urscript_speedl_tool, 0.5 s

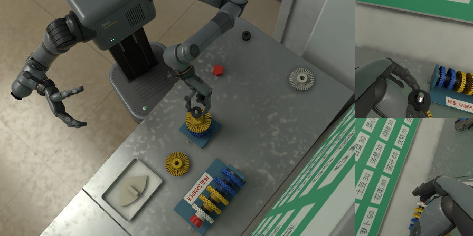R -473 1143 403, 99 -6 -10, -8 34 -94, 96, tips 17 -13 122, 29 106 123, 6 107 125, -18 107 121. L -83 1306 429, -19 74 -64, -98 -9 19, 24, tips 18 -17 123, 26 -70 125, 6 -45 63, -14 -43 56. Base. Camera 1534, -12 95 29, 99 12 0

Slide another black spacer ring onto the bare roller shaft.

speedl(in_tool([0.000, 0.000, 0.000, 0.00, 0.00, 0.00]), a=5) # right
rq_move(0) # right
set_thumb([0.000, 0.000, 0.000]) # right
set_index([0.000, 0.000, 0.000]) # right
set_middle([0.000, 0.000, 0.000]) # right
set_ring([0.000, 0.000, 0.000]) # right
speedl(in_tool([-0.082, -0.010, 0.090, 0.00, 0.00, 0.00]), a=5) # left
rq_move(231) # left
set_thumb([-0.001, -0.003, 0.000]) # left
set_index([-0.002, 0.006, -0.002]) # left
set_middle([0.000, 0.000, 0.000]) # left
set_ring([0.000, 0.000, 0.000]) # left
set_base([0.000, 0.000, 0.000])
